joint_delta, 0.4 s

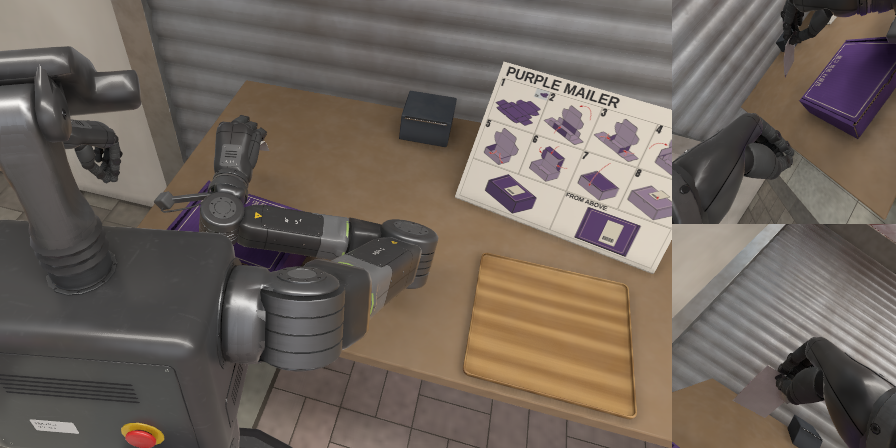R joints 61 28 -80 129 -36 -93 77, 502 -48 995, 86 0 -50, 50 -1 86, 0, tips 15 44 122, 21 53 125, 2 54 125, -12 45 119, -28 50 109. L joints 77 65 -63 126 78 -68 19, 429 192 946, 0 0 -100, -76 65 0, 0, tips 15 -42 124, 22 -51 126, 4 -49 125, -13 -51 122, -28 -53 109. Torso joints 237. Base. Camera -306 -291 1651, 68 5 -74, 8 -100 1

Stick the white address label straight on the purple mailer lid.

R500500500500500500500501t504529484i497476487m503488494r500500500l500501500 Lt501498499i499503499m501501500r500499500l500500500 B468551405
